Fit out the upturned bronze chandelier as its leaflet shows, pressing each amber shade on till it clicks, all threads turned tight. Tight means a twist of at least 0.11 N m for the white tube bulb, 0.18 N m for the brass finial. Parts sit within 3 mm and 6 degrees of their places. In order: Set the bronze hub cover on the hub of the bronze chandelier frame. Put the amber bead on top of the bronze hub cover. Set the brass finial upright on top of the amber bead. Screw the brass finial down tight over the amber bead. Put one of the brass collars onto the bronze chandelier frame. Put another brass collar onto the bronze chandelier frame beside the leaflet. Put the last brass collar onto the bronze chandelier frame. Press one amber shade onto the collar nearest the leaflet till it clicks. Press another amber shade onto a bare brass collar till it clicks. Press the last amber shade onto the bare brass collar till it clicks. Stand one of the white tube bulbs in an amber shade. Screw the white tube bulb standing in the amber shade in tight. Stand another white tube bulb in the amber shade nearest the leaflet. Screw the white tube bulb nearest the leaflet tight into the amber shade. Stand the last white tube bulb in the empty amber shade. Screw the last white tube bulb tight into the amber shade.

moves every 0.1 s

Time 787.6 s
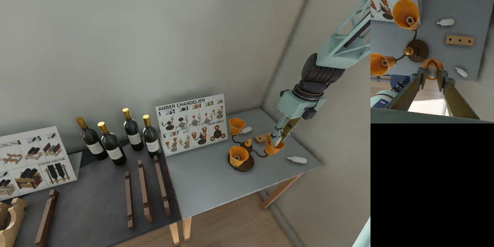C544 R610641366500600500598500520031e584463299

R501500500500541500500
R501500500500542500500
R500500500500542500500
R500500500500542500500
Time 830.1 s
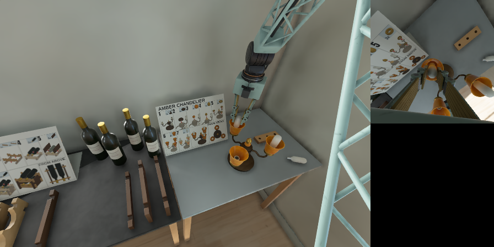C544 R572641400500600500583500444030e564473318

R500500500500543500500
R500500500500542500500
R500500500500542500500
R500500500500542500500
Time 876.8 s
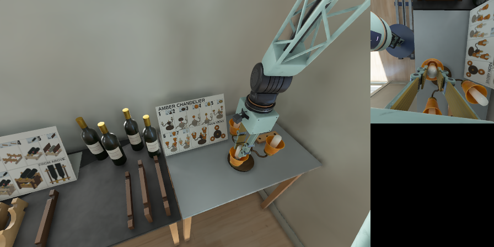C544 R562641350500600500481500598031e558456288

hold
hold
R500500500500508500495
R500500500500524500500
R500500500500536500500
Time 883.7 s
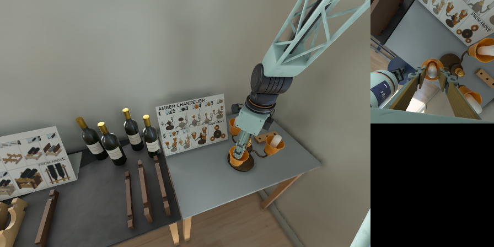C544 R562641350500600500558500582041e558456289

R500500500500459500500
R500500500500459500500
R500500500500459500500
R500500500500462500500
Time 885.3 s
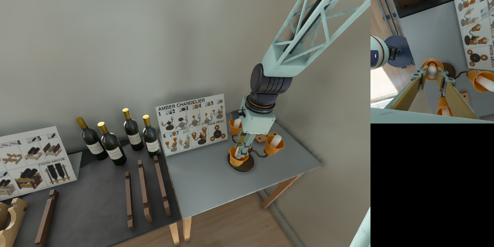C544 R562641350500600500518500598030e558456289

R500500500500541500500
R500500500500541500500
R500500500500541500500
R500500500500541499500
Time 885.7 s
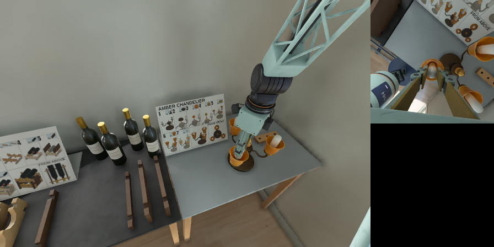C544 R562641350500600500571500571030e558456289

R500500500500541499500
R500500500500542500500
R500500499500542500500
R500500499500542500500
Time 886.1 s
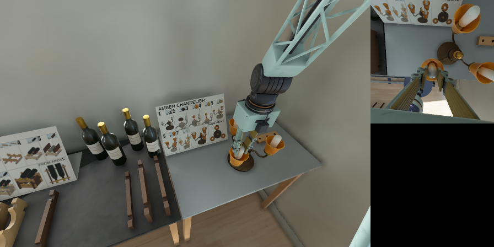C544 R562642350500600500599500517030e558456289

R500500499500542500500
R500500499500543500500
R500500500500543500500
R500500500500543500500
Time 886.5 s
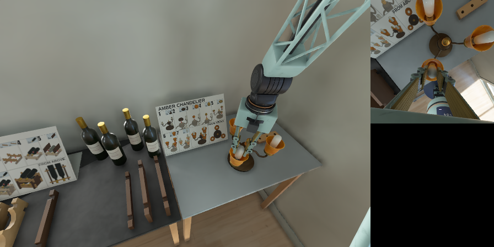C544 R562642350500600500589500455030e558456289

R500500500500542500500
R500500500500542500500
R500500500500542500500
R499500500500543500500
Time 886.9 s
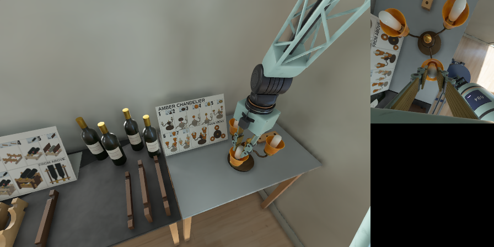C544 R562642350500600500546500411030e558456289

R500500500500542500500
R500500500500541501500
R500500500500541501500
R500500500500541500500
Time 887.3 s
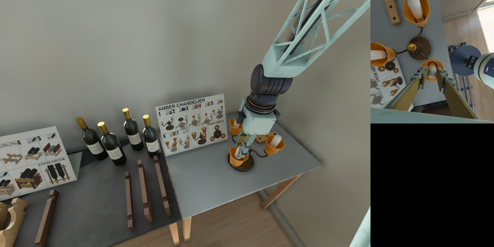C544 R562642350500600500487500401030e558456290

R499500500500541500500
R499500500500541500500
R500500500500540501500
R500500500500540500500
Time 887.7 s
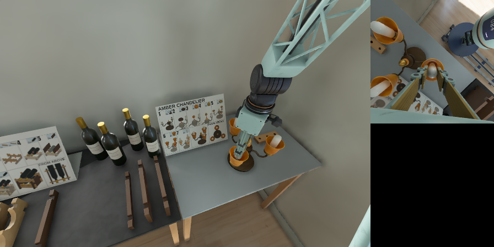C544 R562642350500600500433500426030e558456289

R500500500500541500500
R500500500500541500500
R500500500501535501500
R500500500500519500500
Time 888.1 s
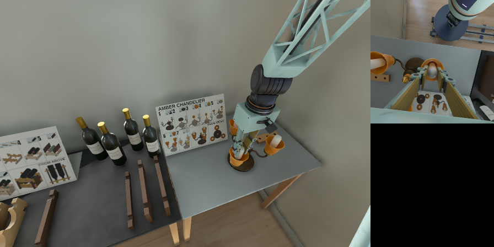C544 R562642350500600500403500474030e558456289

hold
R500500500500500500500
hold
hold
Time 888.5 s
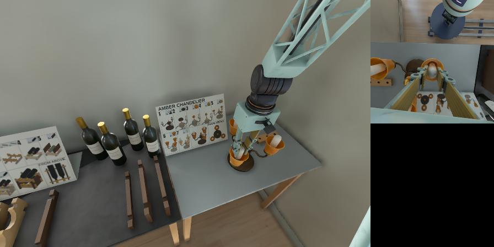C544 R562642350500600500402500479030e558456289

R500500501500500500510
hold
hold
hold
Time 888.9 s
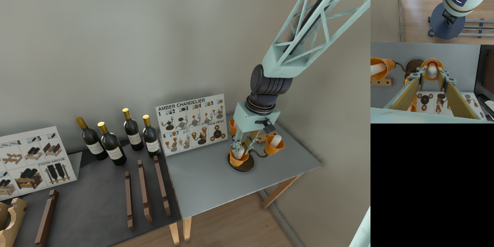C544 R562642350500600500402500479040e558456289

hold
hold
R500500499500494500500
R500500499500478500500
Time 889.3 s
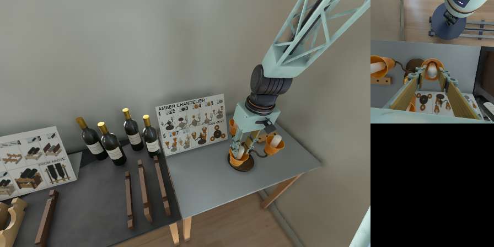C544 R562642350500600500404500472041e558456289

R500500500500465500500
R500500500500460500500
R500500500500459500500
R500500500500459500500
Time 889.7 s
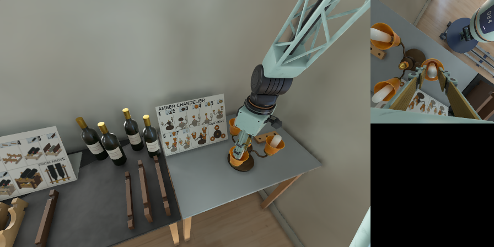C544 R562642350500600500436500423041e558456289

R500500500500459500500
R500500500500459500500
R500500500500459500500
R500500500500459500500
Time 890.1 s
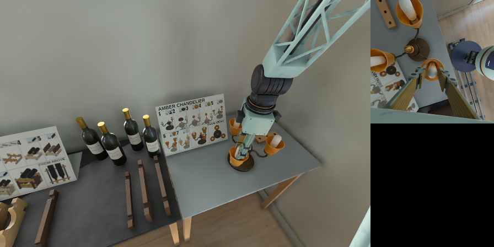C544 R562642350500600500491500400041e558456289

R500500500500458500500
R500500500500458500500
R500500500500458500500
R500500500500458500500
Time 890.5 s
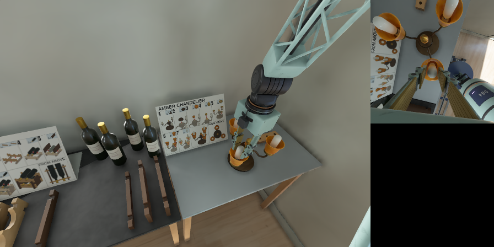C544 R562642350499600500551500414041e558456290

R500500500500458500500
R500500500500458499500
R500500500500458499500
R500500500500458500500
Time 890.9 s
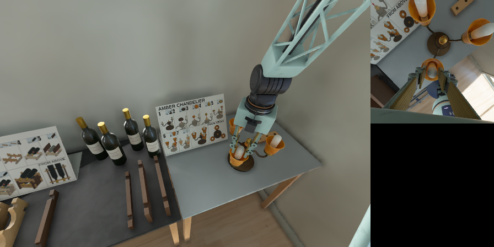C544 R562642350500600500592500460041e558456290

R500500501500458500500
R500500500500458500500
R500500500500458500500
R501500500500457500500
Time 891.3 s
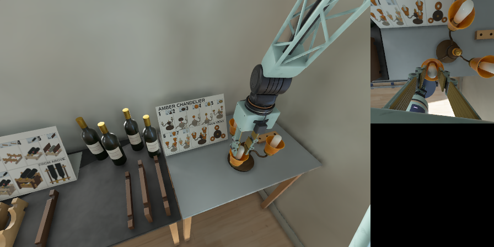C544 R562642350500600500598500521041e558456290

R500500500500458500500
R500500500500458500500
R500500500500458500500
R500500500500458500500
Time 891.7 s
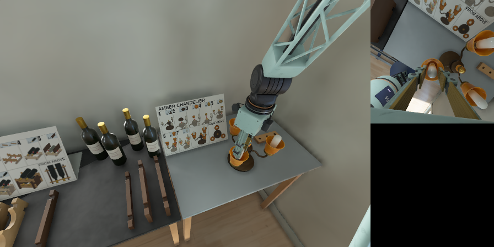C544 R562642350500600500567500574041e558456290

R500500500500458500500
R500500500500459500500
R500500500500460500500
R500500500500460500500
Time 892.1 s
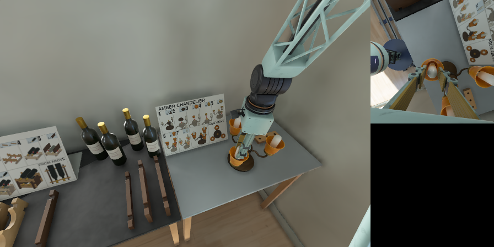C544 R562642350500600500512500599041e558456290

R500500500500460500500
R500500500500473500500
R500500500500489500500
hold
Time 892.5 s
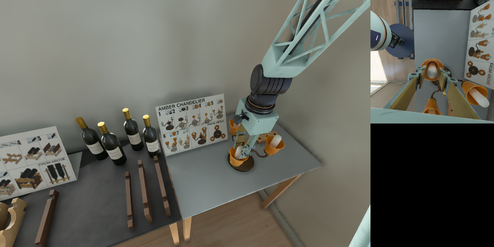C544 R562642350500600500480500598041e558456290

R500500500500500500487
hold
hold
hold
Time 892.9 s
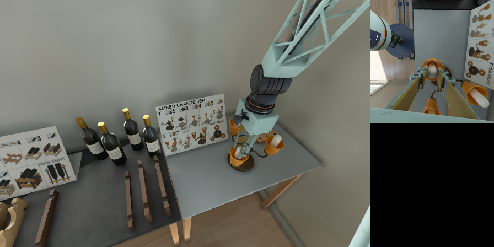C544 R562642350500600500480500598031e558456290

R500500500500502500500
R500500500500514500495
R500500500500530500500
R500500500500539500500
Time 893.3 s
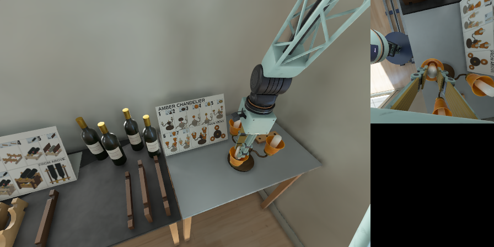C544 R562642350500600500509500600030e558456290

R500500500500540500500
R500500500500540500500
R500500500500541500500
R500500500500541500500
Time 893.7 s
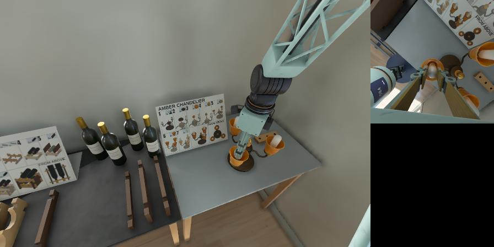C544 R562642350500600500564500577030e558456290

R500500500500541500500
R500500500500541500500
R500500500500542500500
R500500500500543500500
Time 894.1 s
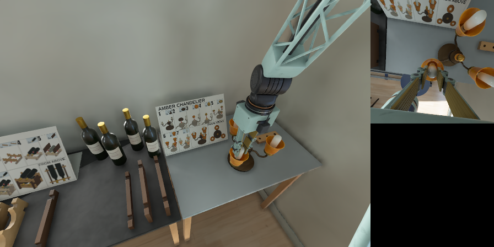C544 R562642350500600500597500526030e558456290

R500500500500543500500
R500500500500542500500
R500500500500542500500
R500500500500542500500
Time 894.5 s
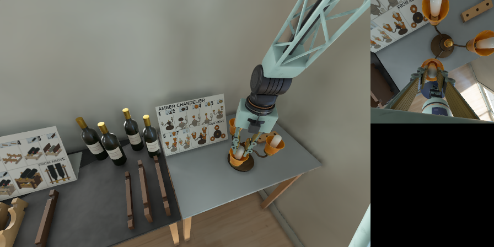C544 R562642350500600500593500464030e558456290

R500500500500542500500
R500500500500542500500
R500500500500543500500
R500500500500543500500
